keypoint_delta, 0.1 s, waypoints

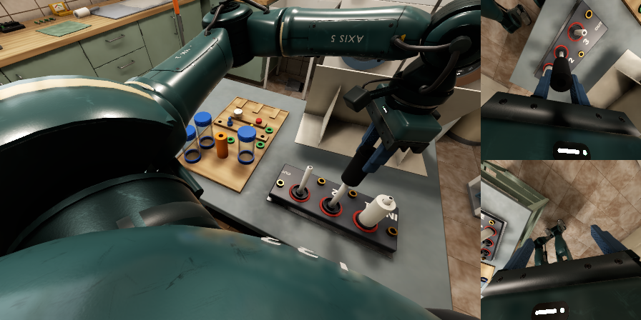R 444 224 -140, 2 100 0, 31 -1 -95, 110. L 240 287 254, -1 100 0, 11 0 99, 35. Base. Head 50 49. Camera 518, 0 76 65, 100 0 0

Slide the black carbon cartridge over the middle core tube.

R500500500 L500512501500499496501499505 B500500500 E499500
